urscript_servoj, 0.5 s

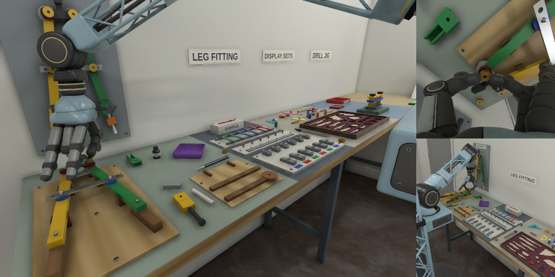R joints -8 62 40 71 -39 61 -84, 781 418 62, -2 2 -100, -72 70 3, 16, tips 0 -22 158, 30 114 165, 0 17 160, -30 113 166. Torso joints 488. Camera 140 532 297, 71 -63 -33, -67 -74 -4
servoj([-0.1460, 1.0855, 0.7065, 1.2328, -0.6807, 1.0610, -1.4695])
rq_move(229)
set_thumb([0.000, -0.022, 0.158])
set_index([0.030, 0.114, 0.165])
set_middle([0.000, 0.017, 0.160])
set_ring([-0.030, 0.113, 0.166])
set_torso([0.488])

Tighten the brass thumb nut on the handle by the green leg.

servoj([-0.2284, 1.0235, 0.5286, 1.2580, -0.5213, 0.9710, -0.6347])
rq_move(254)
set_thumb([0.000, -0.015, 0.155])
set_index([0.030, 0.103, 0.173])
set_middle([0.000, 0.006, 0.155])
set_ring([-0.030, 0.112, 0.168])
